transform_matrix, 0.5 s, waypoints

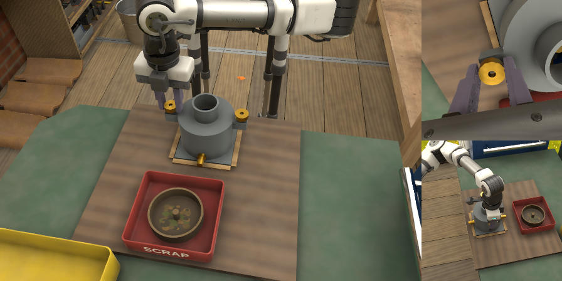R 652 -139 125, 0 0 -100, 18 98 0, 28. Camera 1198 7 665, -64 -7 -77, -7 100 -3
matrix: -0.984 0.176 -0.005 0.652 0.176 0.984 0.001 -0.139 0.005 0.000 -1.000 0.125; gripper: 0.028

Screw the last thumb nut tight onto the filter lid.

matrix: -0.574 0.819 -0.001 0.653 0.819 0.574 0.002 -0.139 0.002 0.000 -1.000 0.125; gripper: 0.038
